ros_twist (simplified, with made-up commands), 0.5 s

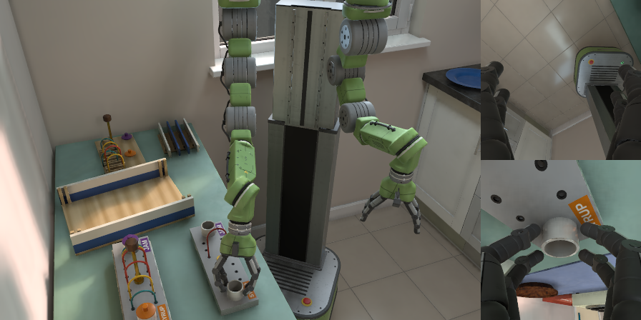R 696 25 52, 42 8 -91, -18 98 0, 44, tips 18 -30 146, 18 30 147, -18 30 146, -18 -30 146. L 371 379 127, 0 0 -100, 0 -100 0, 126, tips 18 74 147, 18 -74 147, -18 -74 147, -18 74 147. Base. Camera 1428 335 974, -78 -31 -55, -36 93 -1

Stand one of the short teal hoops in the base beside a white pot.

right_twist: {linear: {x: -0.026, y: -0.068, z: 0.092}, angular: {x: 0.00, y: 0.01, z: -0.12}}
right_gripper: {position: 0.045}
right_thumb: {thumb_x: 0.000, thumb_y: 0.000, thumb_z: 0.000}
right_index: {index_x: 0.000, index_y: 0.000, index_z: 0.000}
right_middle: {middle_x: 0.000, middle_y: 0.000, middle_z: 0.000}
right_ring: {ring_x: 0.000, ring_y: 0.000, ring_z: 0.000}
left_twist: {linear: {x: 0.000, y: 0.000, z: 0.000}, angular: {x: 0.00, y: 0.00, z: 0.00}}
left_gripper: {position: 0.126}
left_thumb: {thumb_x: 0.000, thumb_y: 0.000, thumb_z: 0.000}
left_index: {index_x: 0.000, index_y: 0.000, index_z: 0.000}
left_middle: {middle_x: 0.000, middle_y: 0.000, middle_z: 0.000}
left_ring: {ring_x: 0.000, ring_y: 0.000, ring_z: 0.000}
cmd_vel: {linear: {x: 0.000, y: 0.000}, angular: {z: 0.000}}
